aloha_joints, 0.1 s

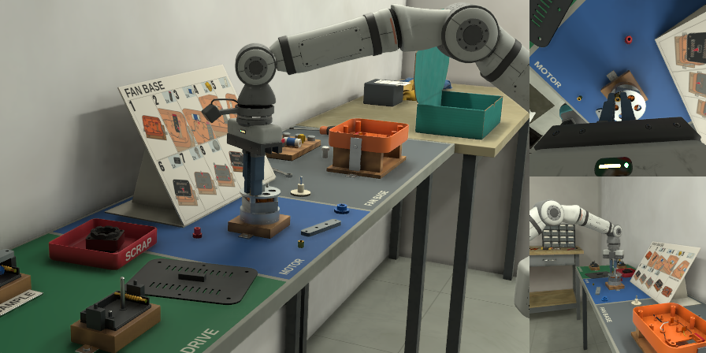R joints -44 47 58 0 74 147, 553 477 88, 0 0 -100, 97 -23 -1, 10. Torso joints 362. Camera -414 1533 498, 64 -72 -26, -74 -67 2
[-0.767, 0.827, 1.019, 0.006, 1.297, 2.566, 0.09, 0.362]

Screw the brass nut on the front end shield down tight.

[-0.767, 0.827, 1.019, 0.003, 1.296, 2.601, 0.00, 0.362]
